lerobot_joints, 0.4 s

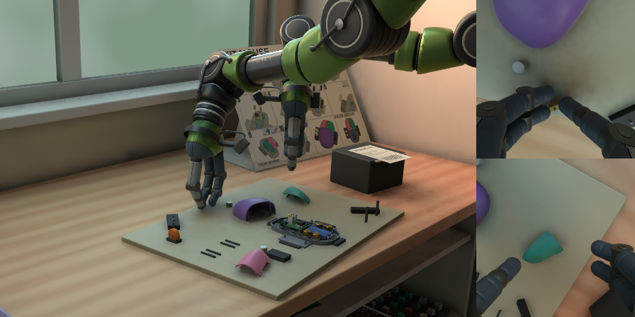R joints -18 20 72 39 -100 81, 532 -1 92, 0 0 -100, 52 -86 0, 71, tips 0 -44 146, 12 43 146, -12 43 147. L joints -12 32 43 -37 -92 -64, 608 180 30, 0 0 -100, -18 98 0, 5, tips 0 12 145, 12 -10 145, -12 -12 146. Torso joints 698. Base. Camera -137 1069 457, 58 -77 -29, -79 -61 3
{"right_j1.pos": -18.2, "right_j2.pos": 20.4, "right_j3.pos": 71.9, "right_j4.pos": 39.3, "right_j5.pos": -99.8, "right_j6.pos": 81.3, "right_grip.pos": 56, "right_thumb_x.pos": 0.0, "right_thumb_y.pos": -44.3, "right_thumb_z.pos": 145.6, "right_index_x.pos": 11.5, "right_index_y.pos": 43.4, "right_index_z.pos": 146.4, "right_middle_x.pos": -11.5, "right_middle_y.pos": 43.5, "right_middle_z.pos": 146.6, "left_j1.pos": -11.6, "left_j2.pos": 31.8, "left_j3.pos": 43.2, "left_j4.pos": -36.6, "left_j5.pos": -92.0, "left_j6.pos": -63.6, "left_grip.pos": 4, "left_thumb_x.pos": 0.0, "left_thumb_y.pos": 11.6, "left_thumb_z.pos": 145.4, "left_index_x.pos": 11.5, "left_index_y.pos": -9.7, "left_index_z.pos": 145.5, "left_middle_x.pos": -11.5, "left_middle_y.pos": -12.2, "left_middle_z.pos": 146.4, "t1.pos": 697.6, "forward.pos": 0.0, "left.pos": 0.0, "turn_left.pos": 0.0}

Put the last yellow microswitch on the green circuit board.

{"right_j1.pos": -18.2, "right_j2.pos": 20.4, "right_j3.pos": 72.0, "right_j4.pos": 39.3, "right_j5.pos": -99.8, "right_j6.pos": 81.3, "right_grip.pos": 56, "right_thumb_x.pos": 0.0, "right_thumb_y.pos": -44.4, "right_thumb_z.pos": 145.3, "right_index_x.pos": 11.5, "right_index_y.pos": 43.8, "right_index_z.pos": 146.4, "right_middle_x.pos": -11.5, "right_middle_y.pos": 43.8, "right_middle_z.pos": 146.6, "left_j1.pos": -11.2, "left_j2.pos": 22.4, "left_j3.pos": 67.3, "left_j4.pos": -33.0, "left_j5.pos": -104.5, "left_j6.pos": -55.6, "left_grip.pos": 2, "left_thumb_x.pos": 0.0, "left_thumb_y.pos": 9.8, "left_thumb_z.pos": 144.8, "left_index_x.pos": 11.5, "left_index_y.pos": -9.8, "left_index_z.pos": 145.4, "left_middle_x.pos": -11.5, "left_middle_y.pos": -10.2, "left_middle_z.pos": 146.3, "t1.pos": 697.6, "forward.pos": 0.1, "left.pos": -0.2, "turn_left.pos": 0.0}
